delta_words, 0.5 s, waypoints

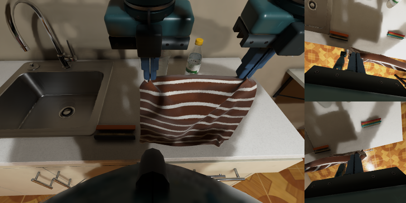R 184 171 236, -1 98 20, 100 1 0, 2. L -4 174 235, -1 98 19, 100 1 0, 2. Base. Head 0 48. Camera 1403, 0 74 67, 100 0 0

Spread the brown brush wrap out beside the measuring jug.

R right 1 down 24 near 18 tipnear 3 open 1 L right 1 down 24 near 17 tipnear 3 open 1 B500500500 E500500
